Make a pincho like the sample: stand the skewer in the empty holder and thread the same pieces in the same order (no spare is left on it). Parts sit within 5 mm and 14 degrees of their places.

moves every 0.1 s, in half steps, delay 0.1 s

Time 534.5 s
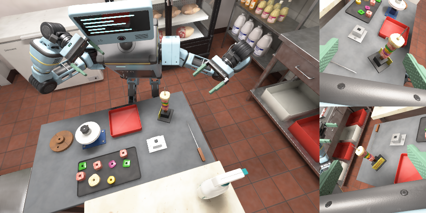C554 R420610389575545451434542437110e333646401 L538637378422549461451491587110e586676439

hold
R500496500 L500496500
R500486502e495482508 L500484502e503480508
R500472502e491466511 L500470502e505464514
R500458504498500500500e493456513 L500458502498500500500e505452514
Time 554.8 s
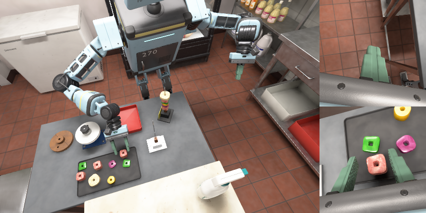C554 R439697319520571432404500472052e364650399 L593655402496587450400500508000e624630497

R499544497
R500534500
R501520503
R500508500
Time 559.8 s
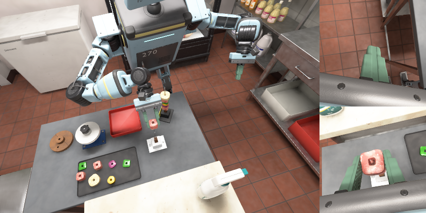C554 R482657333519571432404500474035e398640372 L593655402496587450400500508000e624630497

R500598500e487540518
R500590500e490534517
R501578503e494530515
R501558503
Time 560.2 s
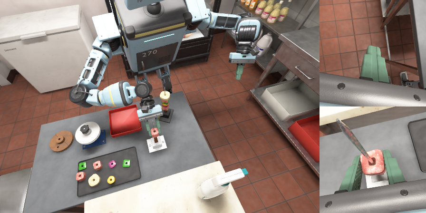C554 R482677333518571432403500474035e396648376 L593655402496587450400500508000e624630497

R500538500
R500520500501500498500
R500514500
R500510500
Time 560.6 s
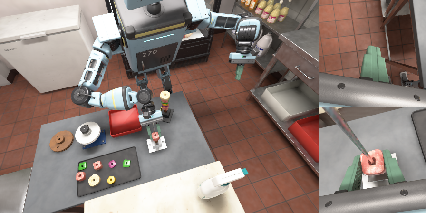C554 R482685333519571432404500474035e395651377 L593655402496587450400500508000e624630497

R502506501
R500502500
hold
hold
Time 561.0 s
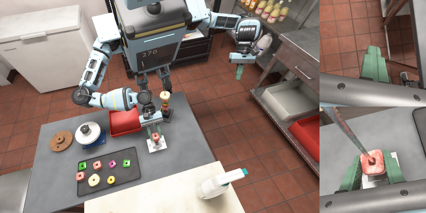C554 R482686333519571432404500474035e395651377 L593655402496587450400500508000e624630497

hold
R500500500500500500519
hold
hold
hold
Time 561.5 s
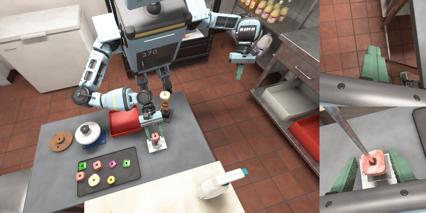C554 R482686333519571432404500474054e395651377 L593655402496587450400500508000e624630497

R498494512
R491484532
R479472546500504500500
R463464550500510500500
